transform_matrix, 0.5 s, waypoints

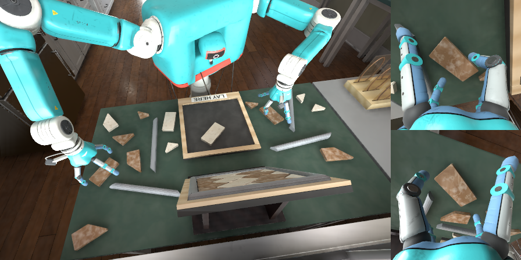R 214 -630 58, 6 4 -100, -51 86 0, 118, tips 0 -66 123, 92 0 112, 0 65 123, -92 0 112. L 421 86 41, 0 0 -100, -15 -99 0, 63, tips 0 39 123, 90 0 114, 0 -38 123, -92 0 112. Base. Camera 658 -485 629, -50 32 -81, 60 80 -5
right matrix: -0.856 -0.514 0.063 0.214 -0.513 0.858 0.036 -0.630 -0.072 -0.002 -0.997 0.058; gripper: 0.118; thumb: 0.000 -0.066 0.123; index: 0.092 0.000 0.112; middle: 0.000 0.065 0.123; ring: -0.092 0.000 0.112
left matrix: 0.988 -0.151 0.003 0.421 -0.151 -0.988 0.001 0.086 0.003 -0.001 -1.000 0.041; gripper: 0.063; thumb: 0.000 0.039 0.123; index: 0.090 0.000 0.114; middle: 0.000 -0.038 0.123; ring: -0.092 0.000 0.112
base: 0.000 0.000 0.000

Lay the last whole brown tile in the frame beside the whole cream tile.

right matrix: -0.854 -0.517 0.062 0.214 -0.516 0.856 0.034 -0.630 -0.070 -0.003 -0.998 0.057; gripper: 0.117; index: 0.095 0.000 0.109; middle: 0.000 0.066 0.123; ring: -0.096 0.000 0.108
left matrix: 0.987 -0.161 0.005 0.422 -0.161 -0.987 0.000 0.087 0.005 -0.001 -1.000 0.015; gripper: 0.041; thumb: 0.000 0.026 0.123; index: 0.096 0.000 0.108; middle: 0.000 -0.026 0.123; ring: -0.096 0.000 0.108
base: 0.000 0.000 0.001
